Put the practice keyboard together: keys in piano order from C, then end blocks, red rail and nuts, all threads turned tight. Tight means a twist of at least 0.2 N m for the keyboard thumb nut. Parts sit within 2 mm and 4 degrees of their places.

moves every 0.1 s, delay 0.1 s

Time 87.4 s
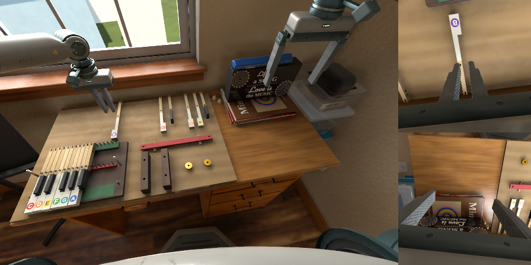C553 R569582354500600500400500492128e639533309 L408631376500600499402500482019e366545305

L502518523
L500516510
hold
hold
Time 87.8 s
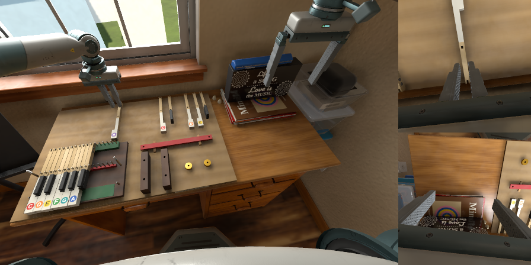C553 R569582354500600500400500492128e639533309 L409636386500600499402500482019e373549311

hold
hold
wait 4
L499504498
L499509498500499500500
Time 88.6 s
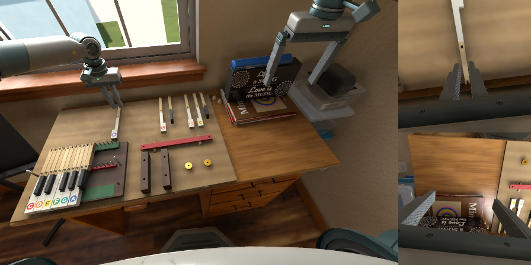C553 R569582354500600500400500492128e639533309 L409637387500600500402500482019e373550311

L499514498
L500515499
L500511499
L500506499
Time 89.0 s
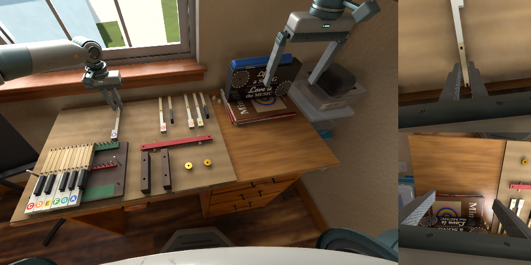C553 R569582354500600500400500492128e639533309 L409641386500600500402500481019e373552312

hold
L500499499501500499490
hold
L500499499500500500500
